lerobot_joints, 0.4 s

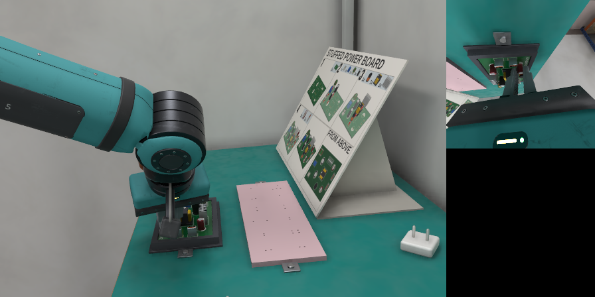R joints 0 -4 122 41 64 -103, 586 127 39, 7 58 -81, -99 12 0, 12. Camera 430 -477 344, 38 88 -29, 90 -42 -8
{"j1.pos": 0.3, "j2.pos": -4.4, "j3.pos": 122.1, "j4.pos": 40.6, "j5.pos": 63.8, "j6.pos": -102.6, "grip.pos": 11}

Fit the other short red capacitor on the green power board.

{"j1.pos": 0.3, "j2.pos": -4.2, "j3.pos": 122.3, "j4.pos": 40.7, "j5.pos": 63.4, "j6.pos": -102.8, "grip.pos": 7}
